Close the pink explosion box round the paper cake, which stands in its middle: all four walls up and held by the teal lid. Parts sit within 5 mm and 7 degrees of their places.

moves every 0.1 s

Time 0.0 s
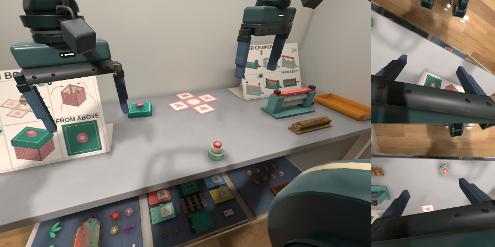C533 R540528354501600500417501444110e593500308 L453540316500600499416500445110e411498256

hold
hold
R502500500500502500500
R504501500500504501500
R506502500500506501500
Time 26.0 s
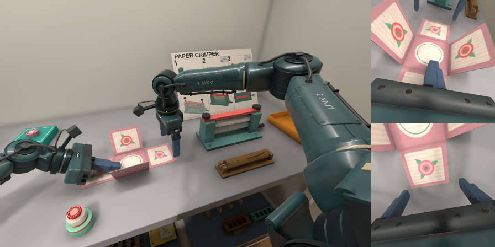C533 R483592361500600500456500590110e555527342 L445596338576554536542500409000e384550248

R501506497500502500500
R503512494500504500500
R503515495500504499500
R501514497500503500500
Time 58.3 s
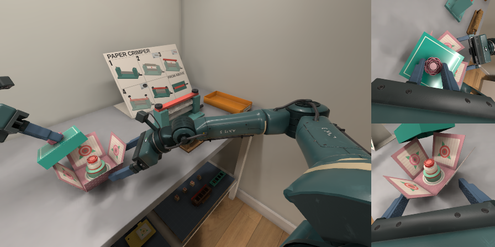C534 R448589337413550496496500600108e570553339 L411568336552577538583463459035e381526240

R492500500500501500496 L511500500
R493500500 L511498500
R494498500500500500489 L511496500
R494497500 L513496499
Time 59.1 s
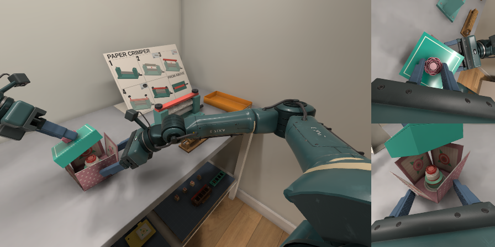C534 R441587337413550497496500600085e563554341 L422566335552577538583463459035e382523241

R494499500500500500497 L510497499
R495500500 L508498499
R496500500 L506498500
R497500500 L504499500
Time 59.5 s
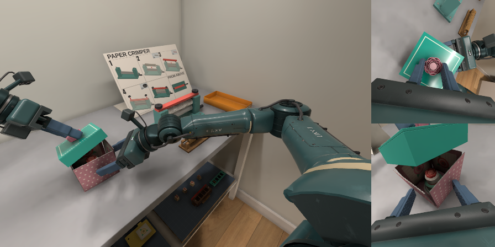C534 R439587337413550497496500600082e561554341 L425565335552577538584464459035e383522241

hold
hold
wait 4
R501501500
hold
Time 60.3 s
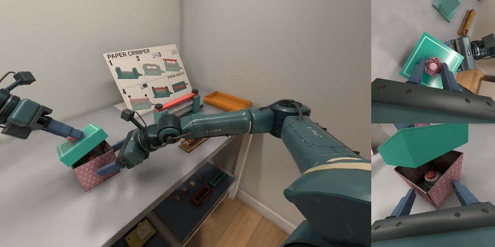C533 R439587337413550497496500600082e561555341 L426565335552577538583463459035e383522241

hold
hold
R500500500500500500497
R500500500500500500509
R499499499500500500497
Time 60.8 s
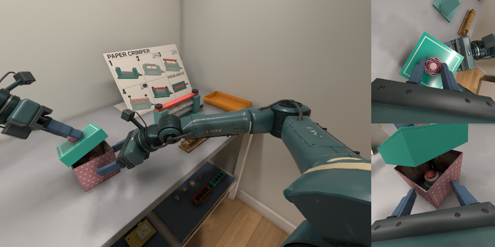C534 R439587337413550497496500600080e561555341 L425565335552577538583463459035e383522241

hold
hold
R500500500500500501497 L501500500500500499500
hold
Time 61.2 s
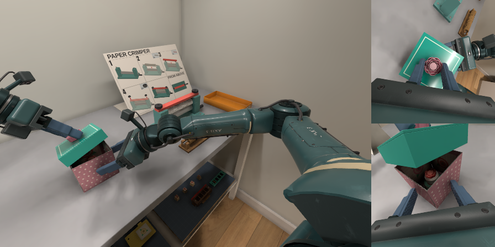C533 R439587337413549497497500600074e561555341 L425565335552577538584464459036e383522241

hold
hold
L503502500500500503500
L505503500500500508500
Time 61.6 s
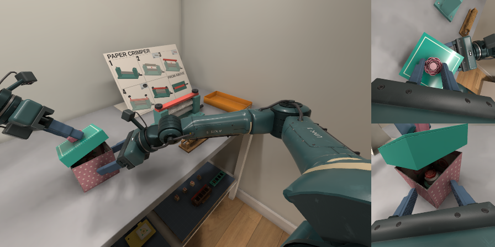C533 R439587337413549497497500600074e561555341 L426565335549579538585467459035e383521241

R500500500500500500497 L506504500500500511500
R499500500500500500496 L506505500500500512500
L506506500500500512500
R499500500500500500497 L506506501500500511500e512482506
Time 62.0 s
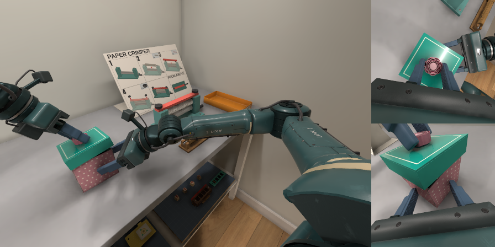C533 R439587337413549497497500600069e561555341 L428568335534587537590483459036e387515243

L506506501500500511500e512483506
L506506500500500511500
R499501500500500500497 L505506500500500511500
L504506500500501510500
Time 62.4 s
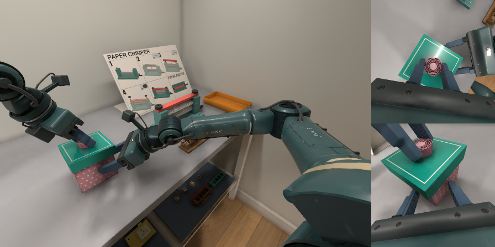C533 R439588337413549497497500600065e561555341 L430571335518591537591499460035e392509246

L503505500
R502499500500499500535 L502503500500500501500
R517495500 L500503500
R533489501500500501500 L498503500
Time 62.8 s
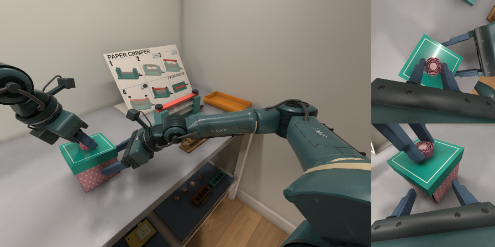C534 R444586337413549496496500600085e564554341 L430572335515592537591501459035e394507247

R537479501500501503500 L497503500
R532471501500500504500 L497504500
R529467501500500504500 L497505500
R527467501500500504500 L499506500
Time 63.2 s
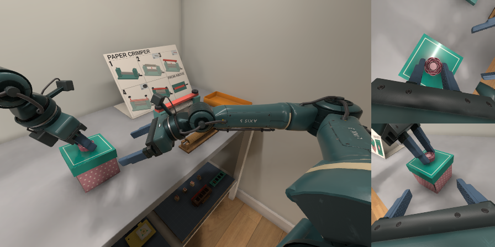C533 R458573338410544497497500600100e581549334 L429574335515591538591501459036e393508247

R517480501
L499503500499500501500
R499500500500500501500
hold
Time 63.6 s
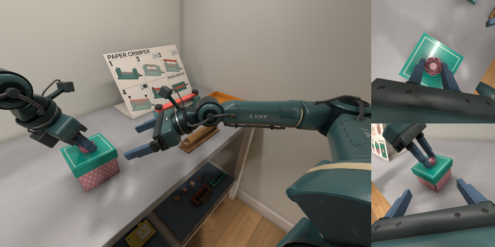C533 R461570338409542497497500600100e585548332 L429574335516592537591501459035e393509248

R500500500
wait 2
L500501500
L500500500500500501523
hold
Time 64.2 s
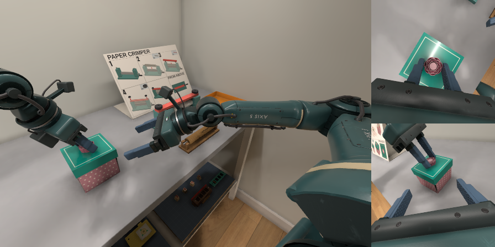C534 R461570338409542497497500600100e585548332 L429575335515592537591501459044e393509247

hold
hold
hold
hold
L499496499
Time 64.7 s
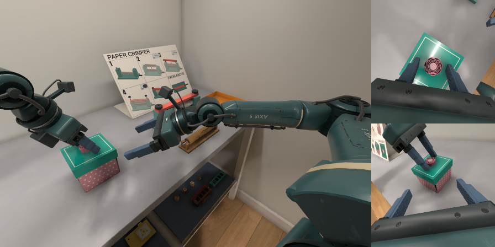C533 R461570338409542497497500600100e585548332 L429575335515592537591502459058e393508248

L498477496
L496457492
L496448490
L496447489e504481485
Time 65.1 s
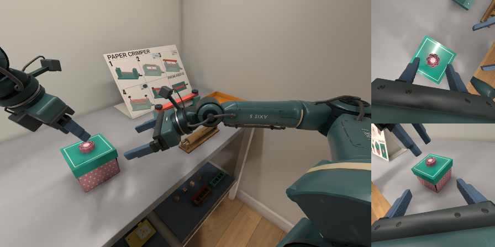C533 R461570338409542497497500600100e585548332 L428562333515592537591502459058e393503243

L495447490e506481486
L496451490
L498471494
L499491498
